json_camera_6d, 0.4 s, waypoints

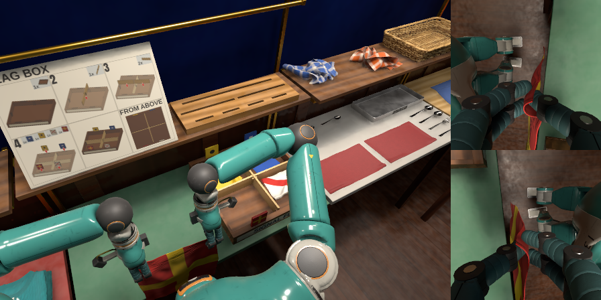R -41 251 806, 5 79 61, 47 52 -71, 0, tips 0 -7 147, 12 3 147, -12 5 147. L -215 315 740, 6 77 63, -47 -54 70, 0, tips 0 9 146, 12 -2 147, -12 -2 147. Base. Camera 1795, 2 -70 -71
{"right": {"position": [-0.041, 0.251, 0.806], "rotation": [0.880, -0.324, 0.347, 0.473, 0.524, -0.709], "gripper": 0.000, "thumb": [0.000, -0.007, 0.147], "index": [0.012, 0.003, 0.147], "middle": [-0.012, 0.005, 0.147]}, "left": {"position": [-0.215, 0.315, 0.740], "rotation": [-0.881, 0.339, -0.331, -0.470, -0.538, 0.699], "gripper": 0.000, "thumb": [0.000, 0.009, 0.146], "index": [0.012, -0.002, 0.147], "middle": [-0.012, -0.002, 0.147]}, "base": [0.000, 0.000, 0.000]}

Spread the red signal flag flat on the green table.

{"right": {"position": [-0.041, 0.257, 0.812], "rotation": [0.880, -0.324, 0.347, 0.473, 0.526, -0.707], "gripper": 0.000, "thumb": [0.000, 0.007, 0.140], "index": [0.012, -0.007, 0.142], "middle": [-0.012, -0.004, 0.142]}, "left": {"position": [-0.215, 0.321, 0.747], "rotation": [-0.881, 0.339, -0.331, -0.470, -0.540, 0.698], "gripper": 0.000, "thumb": [0.000, -0.004, 0.140], "index": [0.012, 0.008, 0.142], "middle": [-0.012, 0.009, 0.142]}, "base": [0.000, 0.000, 0.000]}
